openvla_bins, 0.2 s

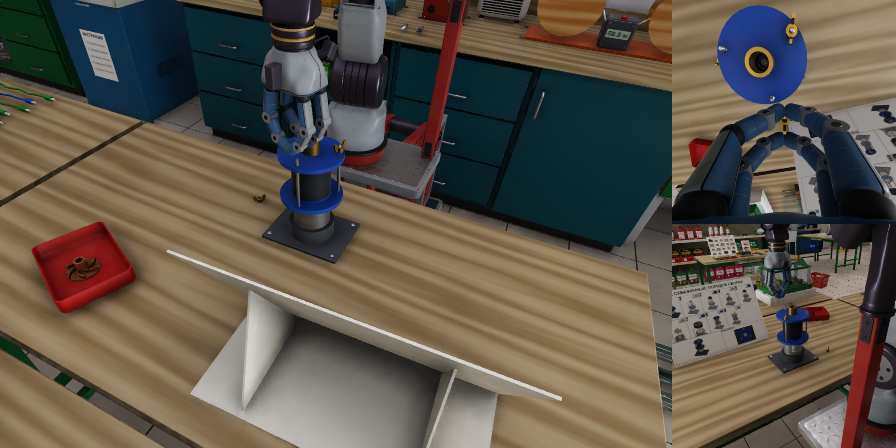R -62 -132 674, -3 75 66, 81 41 -43, 0, tips 19 -5 146, 18 8 147, -18 4 145, -18 -5 145. Base. Camera 611, 3 -75 -66

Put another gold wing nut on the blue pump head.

121 132 136 130 108 110 0 128 128 128 128 128 128 128 128 128 128 128 128 128 128 128
